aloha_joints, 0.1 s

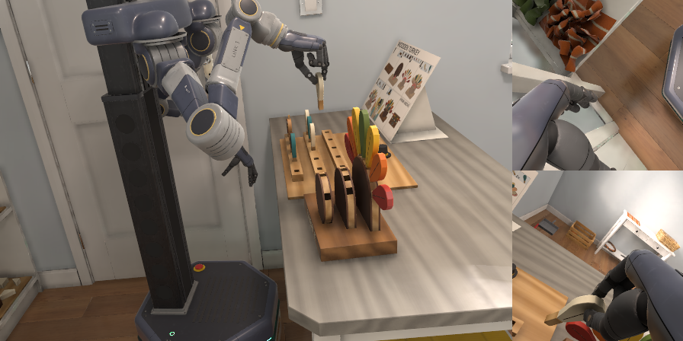R joints 51 71 -50 128 54 -97 44, 450 -168 1068, 28 10 -96, 95 15 29, 2, tips 15 33 124, 16 55 125, 7 45 63, -10 43 56, -22 42 51. L joints -5 -44 36 94 38 -50 -44, 92 359 562, -42 0 -91, -91 0 42, 96, tips 15 12 123, 21 -106 124, 4 -106 125, -13 -107 122, -28 -104 102. Torso joints 520. Base. Camera 469 -1275 1310, -17 90 -40, 99 13 -11
[-0.087, -0.770, 0.629, 1.641, 0.666, -0.874, -0.763, 1.00, 0.015, 0.012, 0.123, 0.021, -0.106, 0.124, 0.004, -0.106, 0.125, -0.013, -0.107, 0.122, -0.028, -0.104, 0.102, 0.898, 1.246, -0.873, 2.235, 0.940, -1.688, 0.775, 0.02, 0.015, 0.033, 0.124, 0.016, 0.055, 0.125, 0.007, 0.045, 0.063, -0.010, 0.043, 0.056, -0.022, 0.042, 0.051, 0.520, 0.000, 0.000, 0.000]

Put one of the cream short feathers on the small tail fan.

[-0.086, -0.770, 0.629, 1.642, 0.666, -0.874, -0.763, 1.00, 0.015, 0.012, 0.123, 0.021, -0.106, 0.124, 0.004, -0.106, 0.125, -0.013, -0.107, 0.122, -0.028, -0.104, 0.102, 1.016, 1.144, -0.821, 2.098, 1.026, -1.563, 0.570, 0.00, 0.017, 0.048, 0.120, 0.018, 0.043, 0.121, 0.007, 0.045, 0.063, -0.010, 0.042, 0.056, -0.021, 0.042, 0.051, 0.520, 0.000, 0.000, 0.000]
